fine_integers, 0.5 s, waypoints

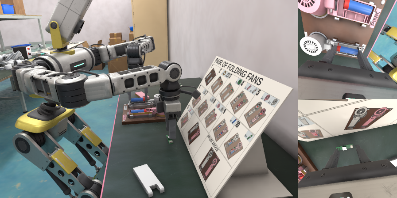R 550 -161 789, 0 0 -100, 39 -92 0, 52. L 342 89 818, 0 0 -100, -94 -35 0, 64. Base. Camera 707 -847 1155, -30 89 -33, 95 30 -5
54963,-16088,78873,-30775,-6304,-11,5190,34151,8867,81768,25832,-17866,26,6404,0,0,0

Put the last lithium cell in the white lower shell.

54984,-16087,78772,-30709,-6582,10,5190,34159,8740,81704,25930,-17732,9,5799,22,-9,-3
